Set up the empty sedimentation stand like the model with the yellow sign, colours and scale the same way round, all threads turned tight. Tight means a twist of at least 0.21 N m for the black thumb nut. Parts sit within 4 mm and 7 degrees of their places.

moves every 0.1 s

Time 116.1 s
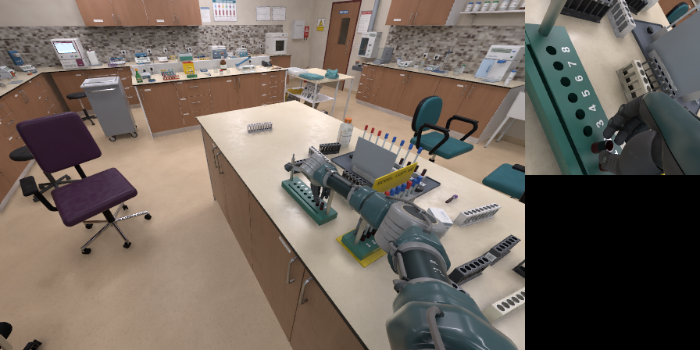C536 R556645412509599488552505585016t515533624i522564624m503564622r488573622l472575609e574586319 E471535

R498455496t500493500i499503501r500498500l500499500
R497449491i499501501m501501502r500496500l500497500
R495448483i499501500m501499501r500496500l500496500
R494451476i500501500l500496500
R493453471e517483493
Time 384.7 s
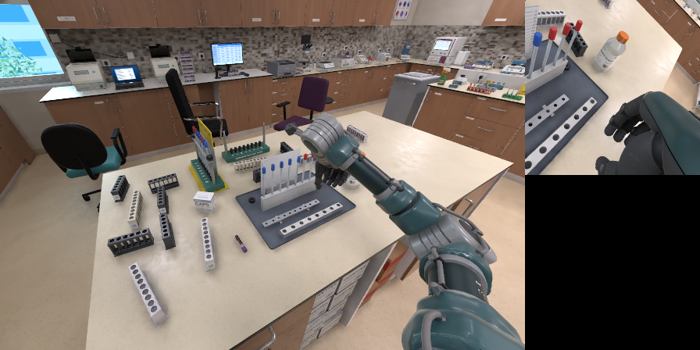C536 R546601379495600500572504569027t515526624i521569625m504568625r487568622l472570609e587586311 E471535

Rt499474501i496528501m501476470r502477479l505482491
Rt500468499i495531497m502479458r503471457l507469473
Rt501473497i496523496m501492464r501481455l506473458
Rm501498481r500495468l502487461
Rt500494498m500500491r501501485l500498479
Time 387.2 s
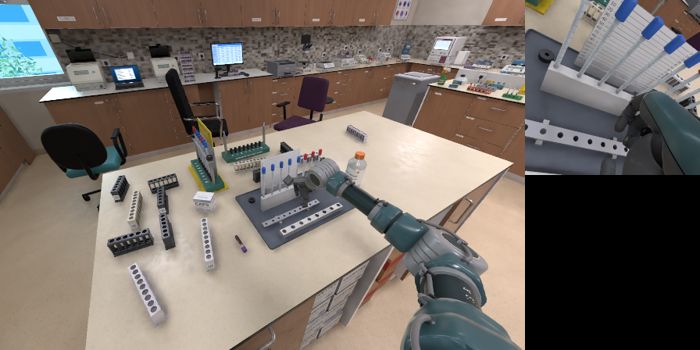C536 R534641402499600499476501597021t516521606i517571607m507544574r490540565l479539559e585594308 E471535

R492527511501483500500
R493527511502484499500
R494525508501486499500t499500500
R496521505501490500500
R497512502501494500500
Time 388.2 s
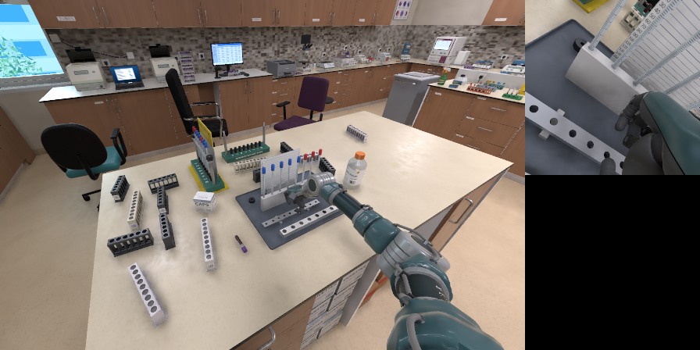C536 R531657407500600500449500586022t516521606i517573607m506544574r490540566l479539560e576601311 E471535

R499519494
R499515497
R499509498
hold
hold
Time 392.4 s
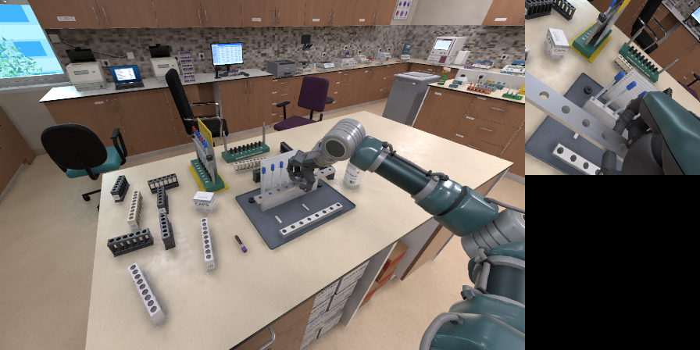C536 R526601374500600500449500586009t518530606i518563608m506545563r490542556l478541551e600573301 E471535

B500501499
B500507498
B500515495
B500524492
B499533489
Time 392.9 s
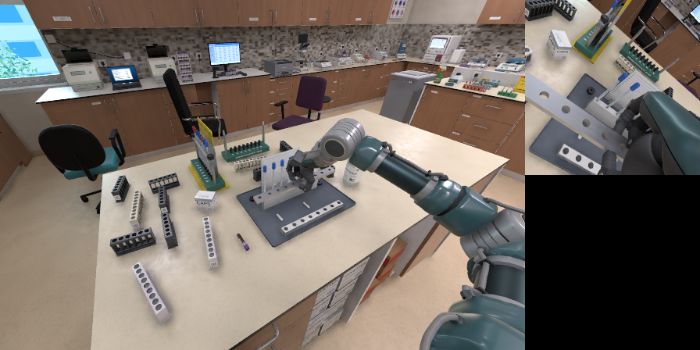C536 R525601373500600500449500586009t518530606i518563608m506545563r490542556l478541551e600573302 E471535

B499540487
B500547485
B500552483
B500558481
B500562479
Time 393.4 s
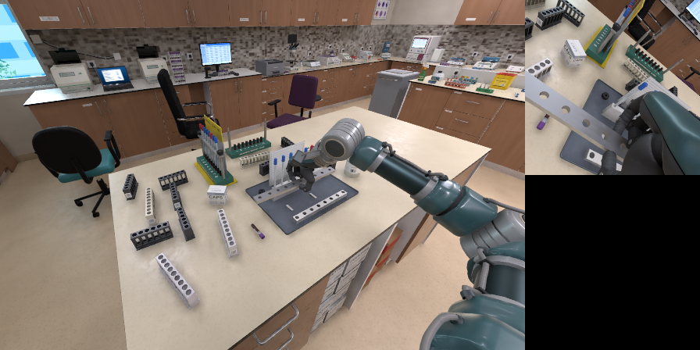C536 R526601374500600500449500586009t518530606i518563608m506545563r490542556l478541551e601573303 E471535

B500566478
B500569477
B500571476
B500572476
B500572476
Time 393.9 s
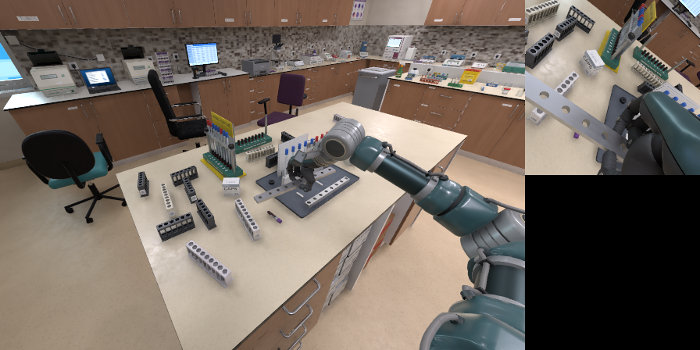C536 R526600374500600500449500586009t518530606i518563608m506545563r490542556l478541551e602573304 E471535

B501571476
B501569476
B500567478
B500563479
B500559481
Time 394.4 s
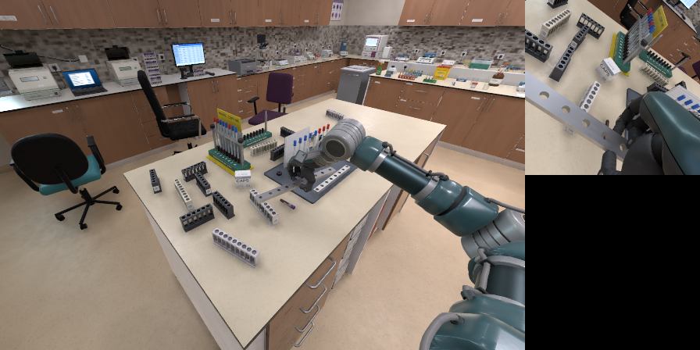C536 R527600374500600500449500586009t518530606i518563608m506545563r490542556l478541551e603573304 E471535

B500553482
B499547484
B499540486
B500533489
B500526492
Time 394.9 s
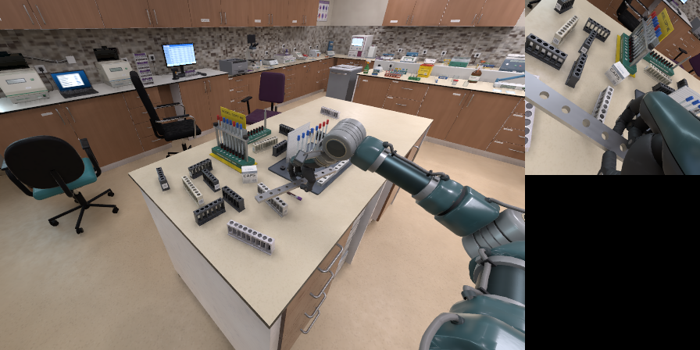C536 R527600375500600500449500586009t518530606i518563608m506545563r490542556l478541551e602573303 E471535

R499499499 B500518494
Rt499508497r500501500l500501500 B500509497
B501503499
B503502499
B508505497
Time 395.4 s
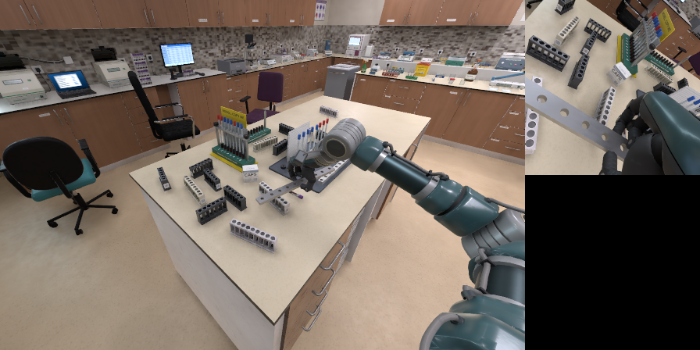C536 R526601374500600500449500586009t516530607i518563608m506545563r490543556l478542551e600573301 E471535

B513508494
B517512493
B521515491
B526518490
B530519488
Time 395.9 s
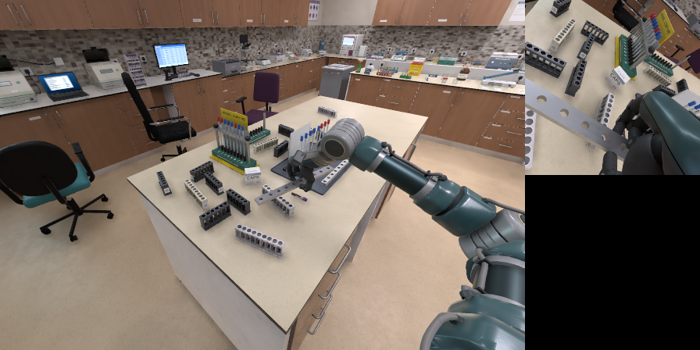C536 R526600374500600500449500586009t516530607i518563608m506545563r490543556l478542551e601573301 E471535

B533521487
B536524485
B540526483
B543528482
B546530481
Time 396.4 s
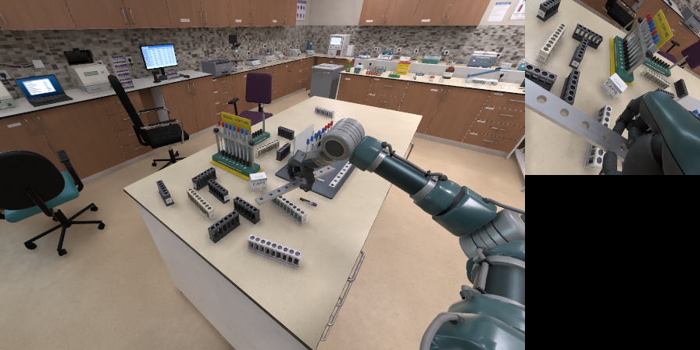C536 R526600374500600500449500586009t516530607i518563608m506545563r490543556l478542551e601573301 E471535

B549532480
Rt502508496 B551533479
B553534478
B555535478
B557536477
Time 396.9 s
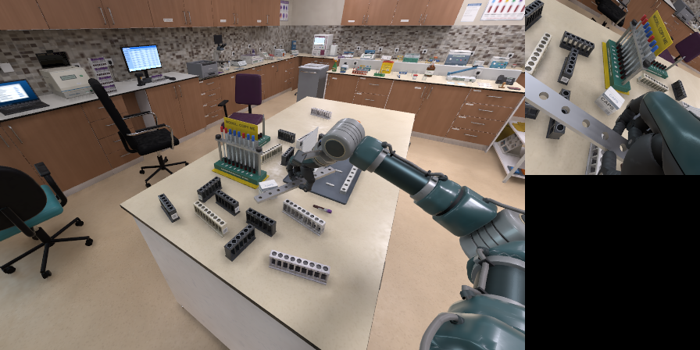C536 R526600374500600500449500586009t518529607i518563608m506545563r490543556l478542551e602573301 E471535

B558537476
B559538476
B559538476
B559538476
B559538476
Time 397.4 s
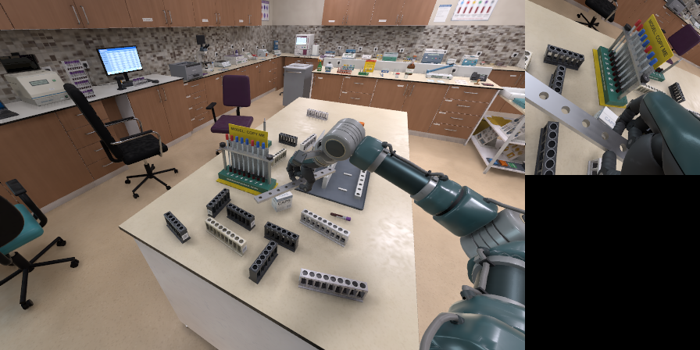C536 R526600374500600500449500586009t518529607i518563608m506545563r490543556l478542551e603573300 E471535

B559538476
B559537476
B557537476
B555536477
B554535478
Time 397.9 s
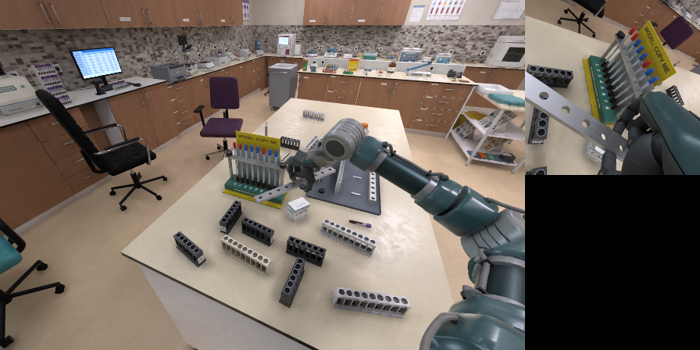C536 R526600374500600500449500586009t518529607i518563608m506545563r490543556l478542551e603573300 E471535

B552533479
B549531480
B546530481
B544529482
B541527483
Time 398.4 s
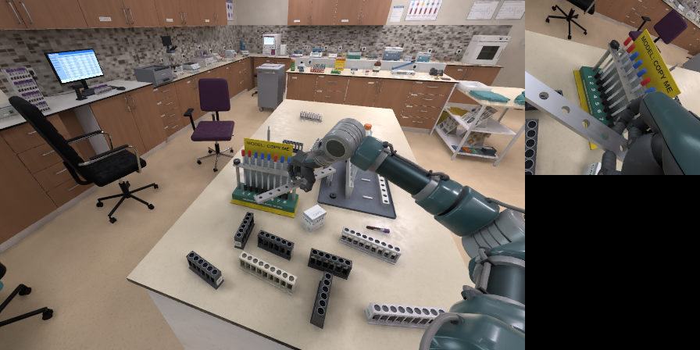C536 R526600374500600500449500586009t518529607i518563608m506545563r490543556l478542551e602573300 E471535

B537524485
B534522486
B530519488
B526517489
B522515491
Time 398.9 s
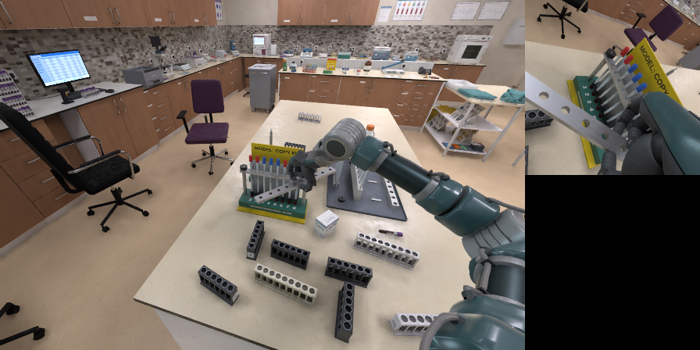C536 R527601374500600500449500586009t518529607i518563608m506545563r490543556l478542551e602573300 E471535

B518512492
B513509494
B509506496
B505503498
B502502499
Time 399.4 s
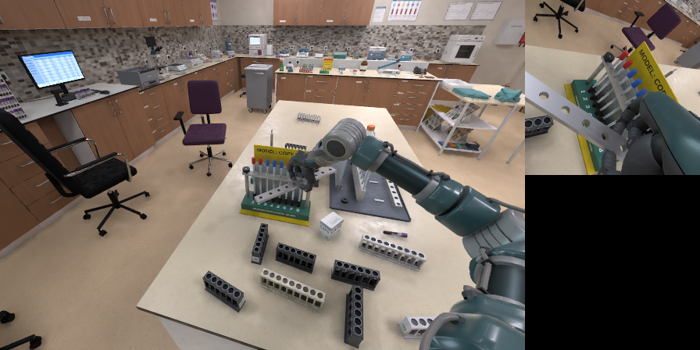C536 R527600374500600500449500586009t518529607i518563608m506545563r490543556l478542551e601572301 E471535

B502505499
B505510496
B509515494
B512521492
B515526491
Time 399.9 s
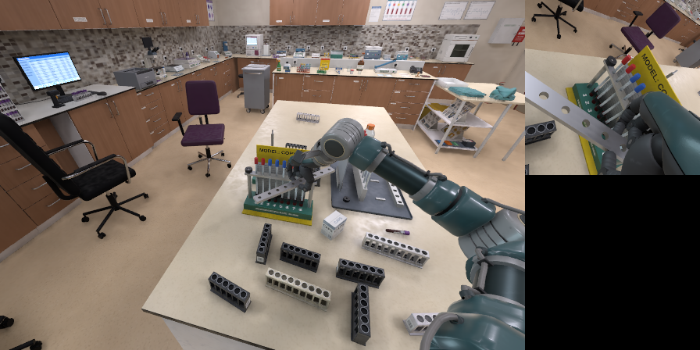C536 R525600374500600500449500586009t518529607i518563608m506545563r490543556l478542551e600573302 E471535

B518531488
B520535486
B522539484
B524543483
B527547482
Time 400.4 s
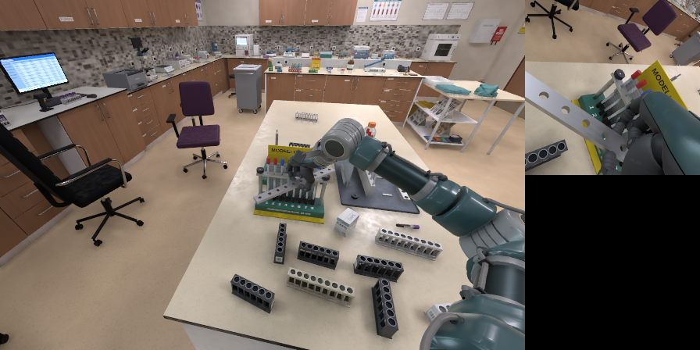C536 R526600374500600500449500586009t518529607i518563608m506545563r490543556l478542551e601573302 E471535

B529551481
B531554479
B533556478
B534559477
Rt499508496i502489494 B535561476
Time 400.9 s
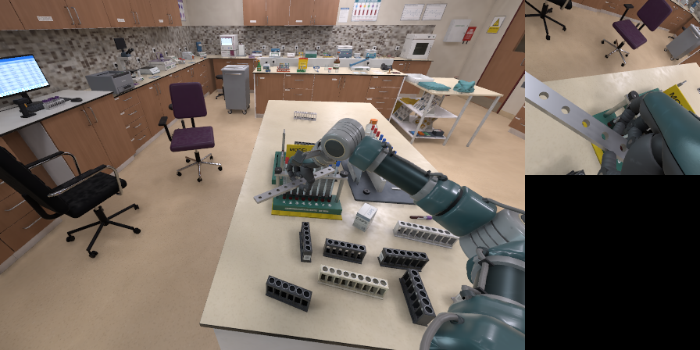C536 R526601374500600500449500586009t518529607i518563608m506545563r490543556l478542551e602573302 E471535

B536562475
B537563475
B538565475
B538565474
B538565474
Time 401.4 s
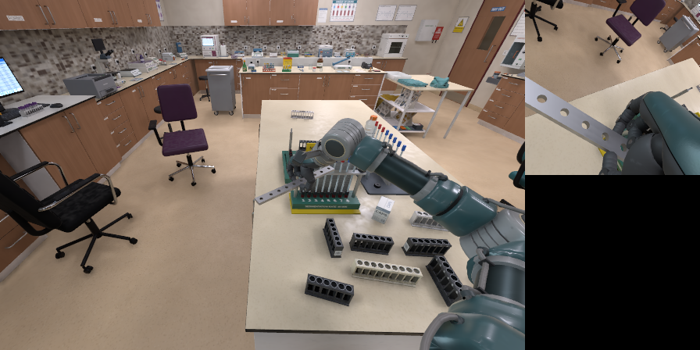C536 R526600374500600500449500586009t516530607i518563608m506545563r490543556l478542551e603573302 E471535

B537564475
B537564475
B536562475
B535560476
B534558477
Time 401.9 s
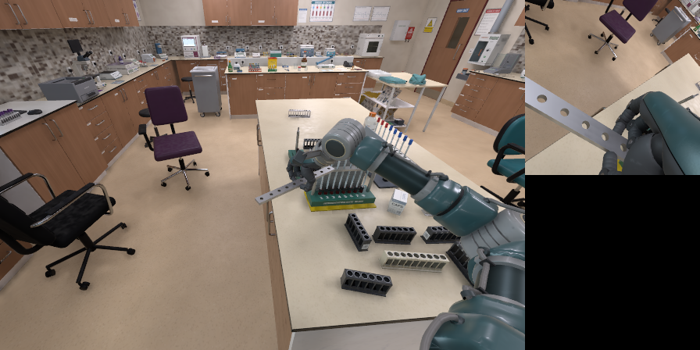C536 R526600374500600500449500586009t516530607i518563608m506545563r490543556l478542551e603573302 E471535

B532556478
B530553479
B528550481
B527547482
B525543483
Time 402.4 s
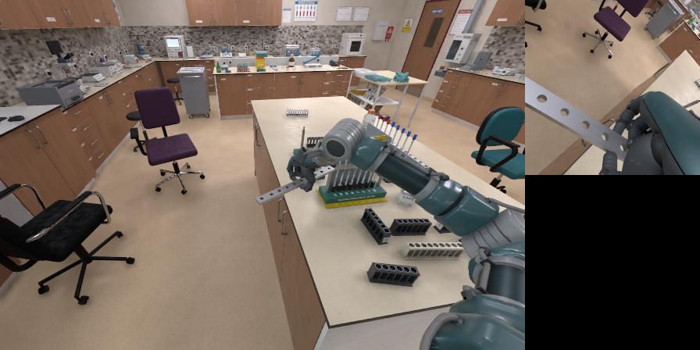C536 R526600374500600500449500586009t516530607i518563608m506545563r490543556l478542551e603573302 E471535

B522538485
B519534487
B516529489
B514524490
B511519492
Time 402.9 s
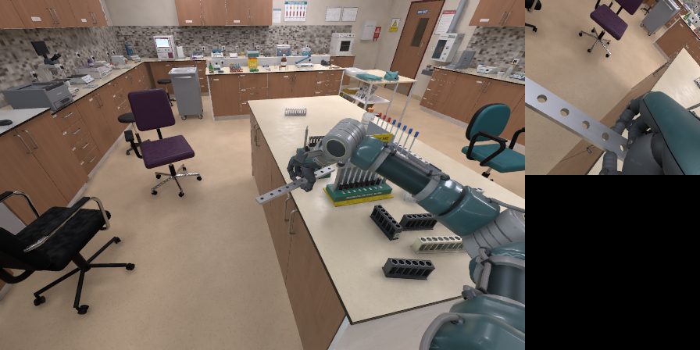C536 R527600374500600500449500586009t516530607i518563608m506545563r490543556l478542551e602573301 E471535

B508515494
B505509497
B502504499
B503500499
B507499497
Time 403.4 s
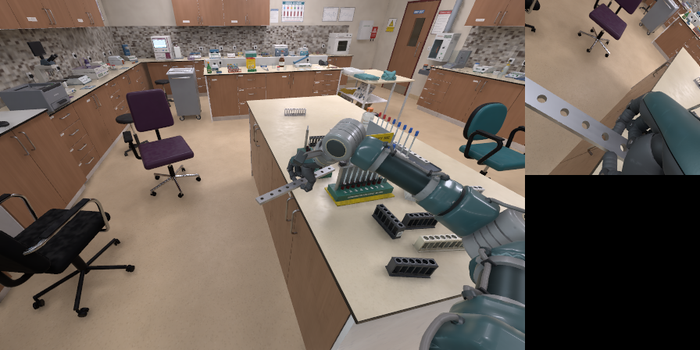C536 R527600374500600500449500586009t516530607i518563608m506545563r490543556l478542551e600573301 E471535

B513498495
B519498494
B524498492
Rt502508496i502490495 B529497490
B534496488
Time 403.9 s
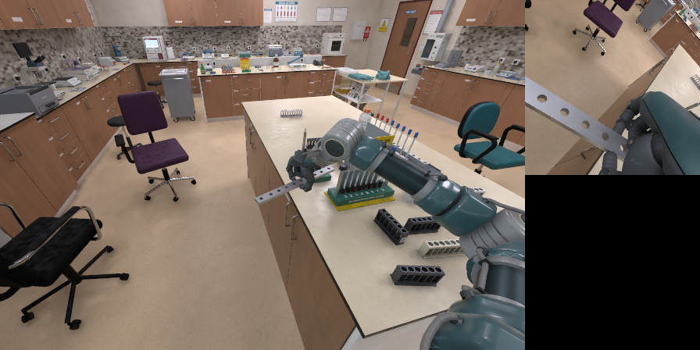C536 R526600374500600500449500586009t517530607i518563608m506545563r490543556l478542551e600573301 E471535

B539495487
B542495485
B545495484
B549494483
B552494483
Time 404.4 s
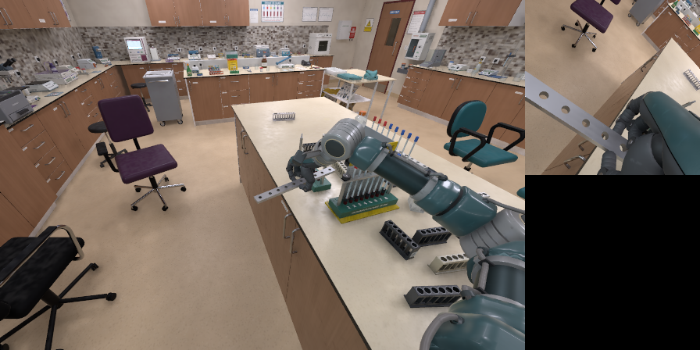C536 R526600374500600500449500586009t518529607i518563608m506545563r490543556l478542551e600573300 E471535

B554493482
B555493481
B556493480
B557493480
B557493480
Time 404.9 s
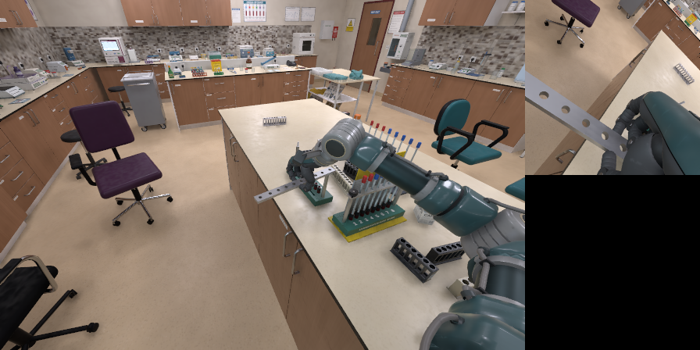C536 R526600374500600500449500586009t518529607i518563608m506545563r490543556l478542551e600573299 E471535

B556493481
B555493481
B553494482
B551494482
B548494483
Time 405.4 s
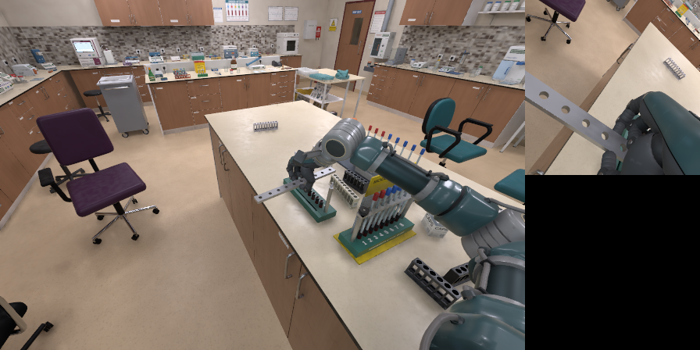C536 R526600374500600500449500586009t518529607i518563608m506545563r490543556l478542551e601573299 E471535

B544494484
B540495486
B537496488
B533496489
B528497490
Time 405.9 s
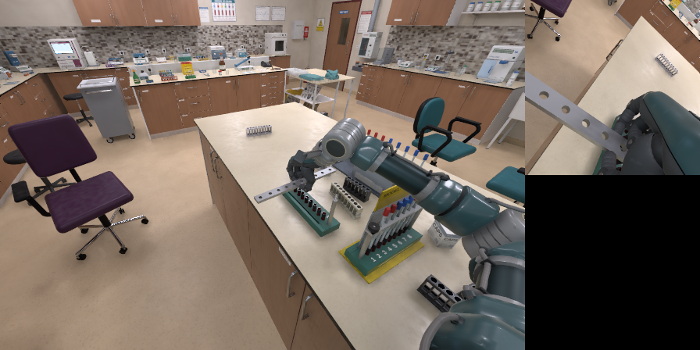C536 R526600374500600500449500586009t518529607i518563608m506545563r490543556l478542551e601573299 E471535

B522498492
B517498494
B511498496
B505499498
hold
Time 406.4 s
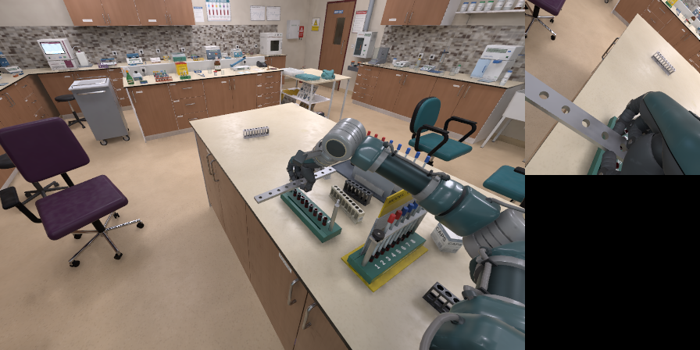C536 R526600374500600500449500586009t518530607i518563608m506545563r490543556l478542551e600572300 E471535

hold
hold
Rt499508496
hold
hold
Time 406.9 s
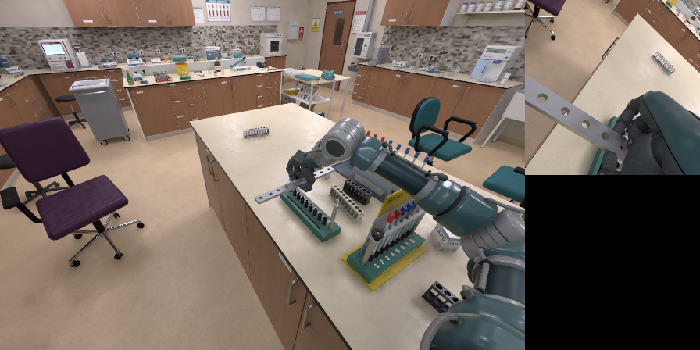C536 R526601374500600500449500586009t517530607i518563608m506545563r490543556l478542551e600573301 E471535

hold
R500499498500501500500
R501500502500505500500
R503502505500509500500
R504503507500511500500
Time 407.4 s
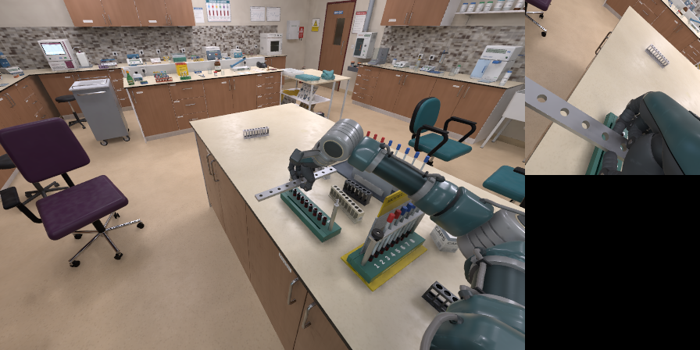C536 R527601376500600500457500590009t517530607i518563608m506545563r490543556l478542551e599574302 E471535

R505503507500512500500
R506503508500515500500
R508503510500518500500
R509505514501522500500
R511507517500526500500
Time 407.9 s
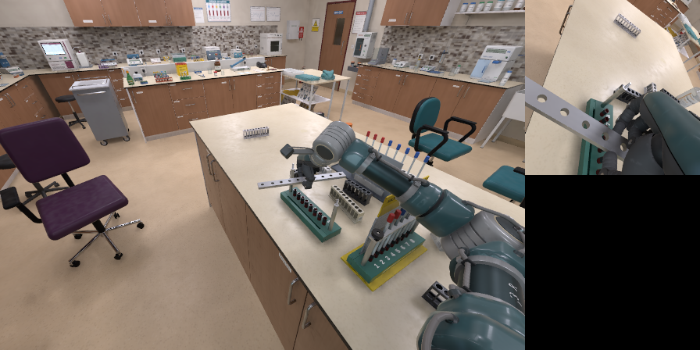C536 R532604383499600500489500599009t517530607i518563608m506545563r490543556l478542551e596578305 E471535

R512508519500528500500
R513508519500528499500
R512508518500528499500
R512509518500528500500
R512510518500529500500
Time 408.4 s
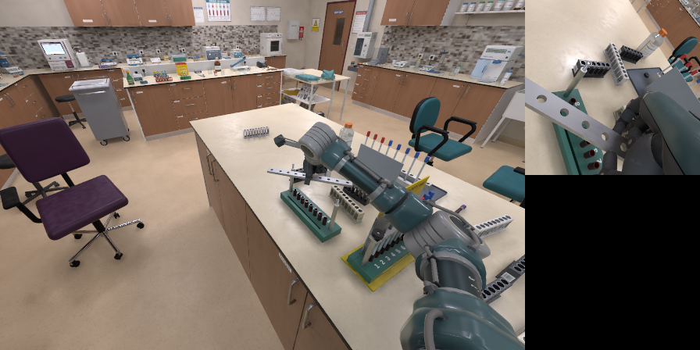C536 R539609394499600500540501592009t517530607i518563608m506545563r490543556l478542551e585585312 E471535

R513510518500529499500
R512510518500528499500
R512511518500527499500
R510512515500525499500
R509511512500521500500
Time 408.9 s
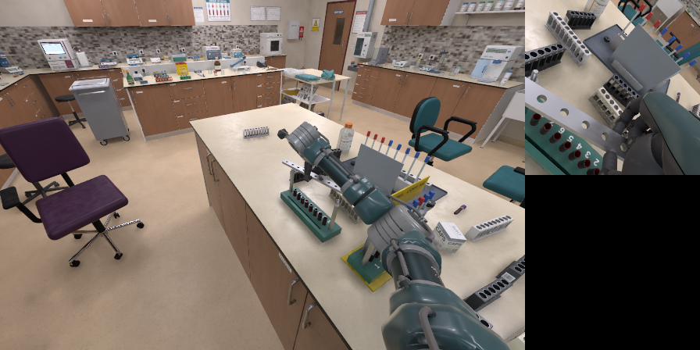C536 R545615404500600499579501562009t517530607i518563608m506545563r490543556l478542551e571589319 E471535

R507511509501516500500
R505511507501512499500
R502507503500506499500
R500502499500502500500
hold
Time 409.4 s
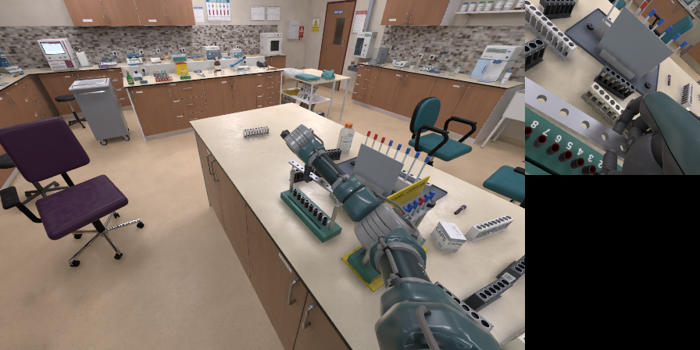C536 R547619407500600500587500549009t517530607i518563608m506545563r490543556l478542551e565590322 E471535

Rt502508497
R500499498
R500499498502501499500
R500499497503503499500
hold
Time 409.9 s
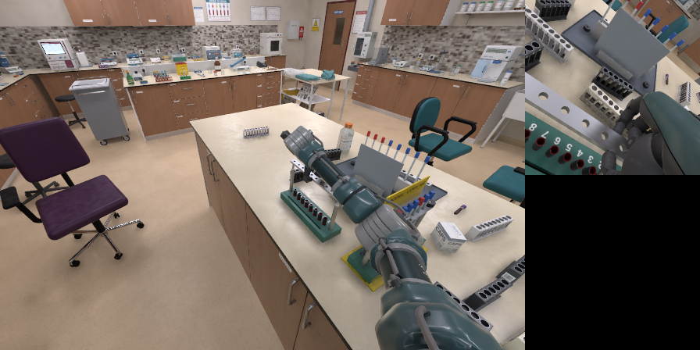C536 R547619407500600503588498547009t518529607i518563608m506545563r490543556l478542551e565591322 E471535

R499498497501501500500
hold
hold
R500499498500497500500
R500499498500495500500
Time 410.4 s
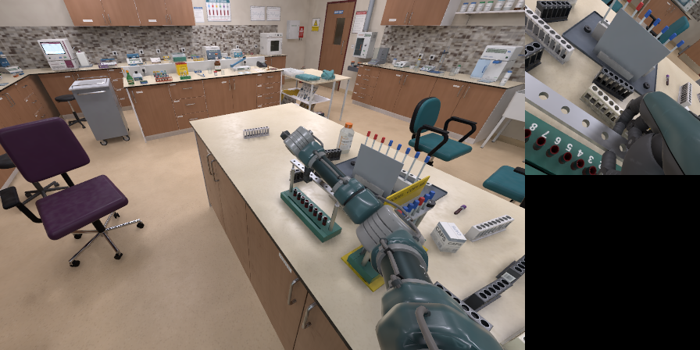C536 R547620406500600503587498549009t518529607i518563608m506545563r490543556l478542551e566591321 E471535

hold
hold
hold
hold
R500498498501500500500
R500499498
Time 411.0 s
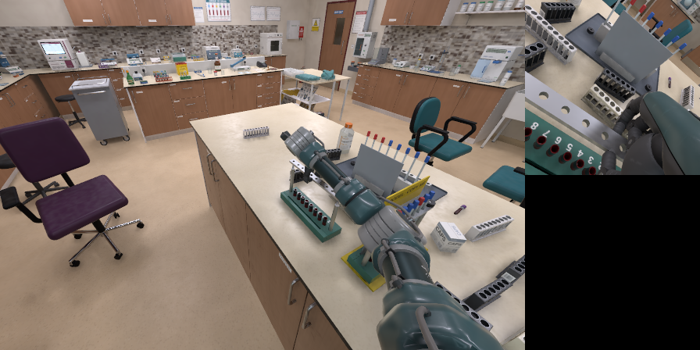C536 R547619406500600503586498551009t518529607i518563608m506545563r490543556l478542551e567591321 E471535

R500501498
R500503498
R500503499
R501503499
R499502498
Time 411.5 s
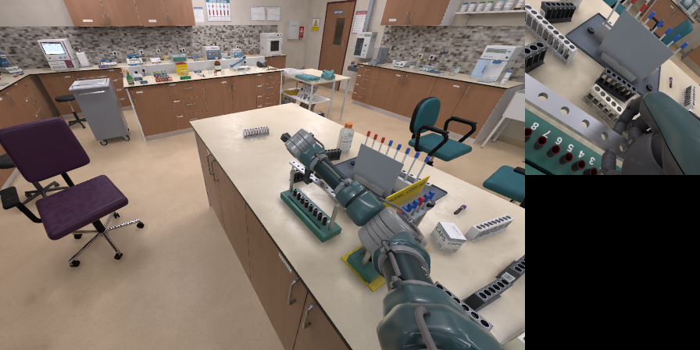C536 R547621407500600503586498551009t518529607i518563608m506545563r490543556l478542551e567592320 E471535

R498502497
R498502497
R500502498
R500503499
R500504498
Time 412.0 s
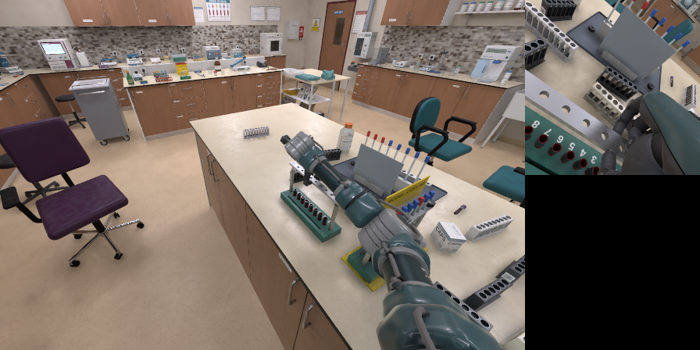C536 R547623407500600503586498551009t518529607i518563608m506545563r490543556l478542551e567593320 E471535

R500504498
R500504498
R500505498t500508496e501499500
R500505498
R500502498
